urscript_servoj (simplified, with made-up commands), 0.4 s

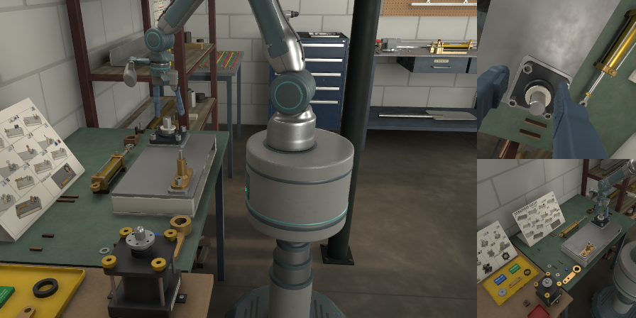R joints 13 17 120 4 40 62, 482 -94 1017, 7 3 -100, 97 22 8, 64. Torso joints 207. Base. Camera 69 1198 1441, 10 -91 -41, -99 -11 0
servoj([0.2266, 0.2947, 2.0860, 0.0644, 0.6941, 1.0783])
rq_move(73)
set_torso([0.207])
set_base([0.000, 0.000, 0.0000])

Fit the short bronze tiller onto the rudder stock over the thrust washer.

servoj([0.0353, 0.1296, 2.1315, 0.0620, 0.8335, 0.9937])
